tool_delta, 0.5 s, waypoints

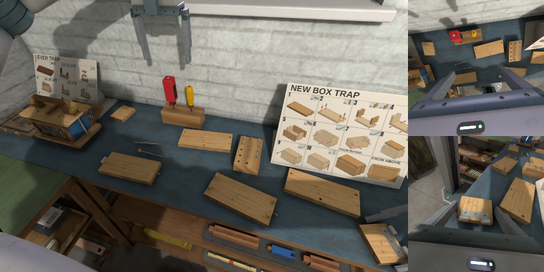R 471 617 190, -82 57 -3, -4 0 100, 113. L -124 259 612, 0 100 0, 96 0 -29, 128. Base. Camera 636, -3 70 71, 100 4 0

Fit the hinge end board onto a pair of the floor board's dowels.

R499500500500500500446 L500500500 B500500500
